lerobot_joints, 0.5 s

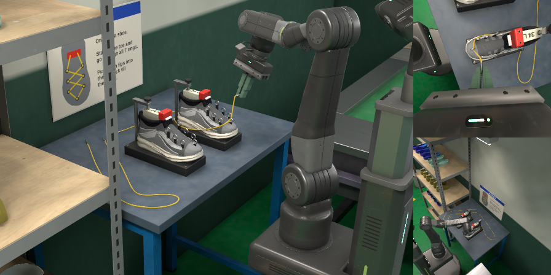R joints 26 4 89 18 80 -110, 387 -155 161, 23 22 -95, 97 -16 20, 4. Torso joints 302. Base. Camera -530 1361 859, 51 -74 -44, -82 -58 3
{"j1.pos": 26.0, "j2.pos": 4.2, "j3.pos": 89.3, "j4.pos": 17.8, "j5.pos": 80.2, "j6.pos": -110.4, "grip.pos": 4, "t1.pos": 301.6, "forward.pos": 0.0, "left.pos": 0.0, "turn_left.pos": 0.0}

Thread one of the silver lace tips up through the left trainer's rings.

{"j1.pos": 28.2, "j2.pos": 8.8, "j3.pos": 62.8, "j4.pos": 10.5, "j5.pos": 98.5, "j6.pos": -90.5, "grip.pos": 0, "t1.pos": 301.5, "forward.pos": 0.1, "left.pos": 0.0, "turn_left.pos": 0.0}
